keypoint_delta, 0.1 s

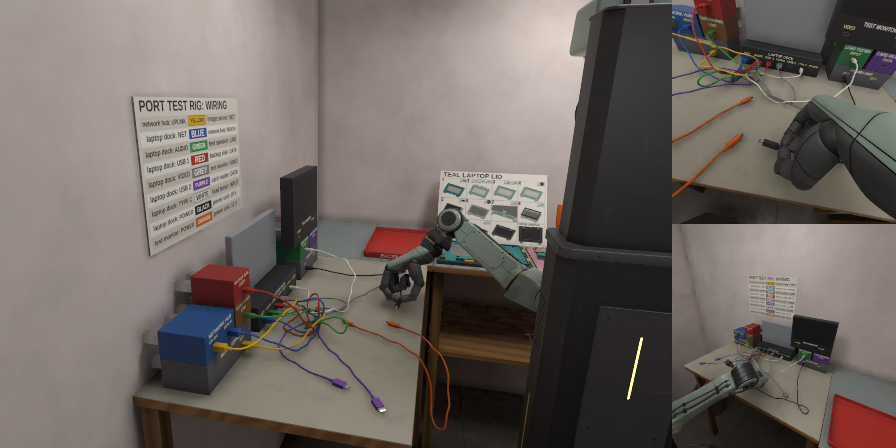R 175 523 1082, -10 90 -41, -92 7 39, 0, tips 22 45 129, 25 64 131, 9 54 76, -13 52 68. Base. Camera 545, 0 27 96, 100 -1 0

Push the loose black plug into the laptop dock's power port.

R501490504501500500501500500t501505498i501495498m500500500r500500500 B500500500
